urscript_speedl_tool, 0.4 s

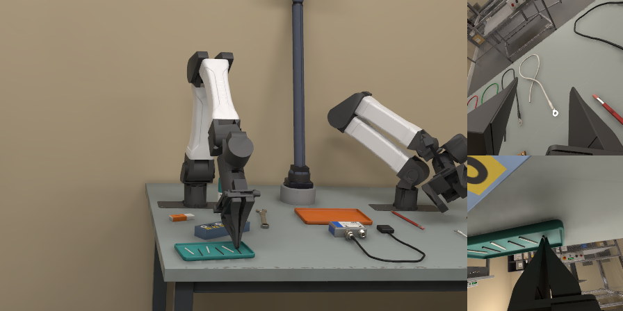R 36 505 1618, 19 75 -63, 96 0 28, 2. L 570 420 1880, -1 38 -93, -73 63 26, 75. Camera 523, 1 19 98, 100 -6 0

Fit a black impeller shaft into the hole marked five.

speedl(in_tool([-0.009, 0.000, -0.029, 0.00, 0.05, 0.00]), a=5) # right
rq_move(255) # right
speedl(in_tool([0.000, 0.000, 0.000, 0.00, 0.00, 0.00]), a=5) # left
rq_move(0) # left
